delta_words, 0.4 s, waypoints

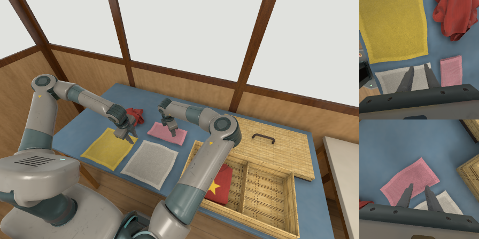R -41 795 652, 8 98 18, 42 14 -90, 40. L -270 783 585, 7 98 17, 37 -18 91, 35. Base. Camera 1658, 1 72 69, 100 -1 0

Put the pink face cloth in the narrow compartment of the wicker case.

R left 16 down 9 away 25 tipnear 7 ccw 22 tipright 1 L left 30 up 7 near 25 tipnear 8 tipleft 4 open 3 B500500500
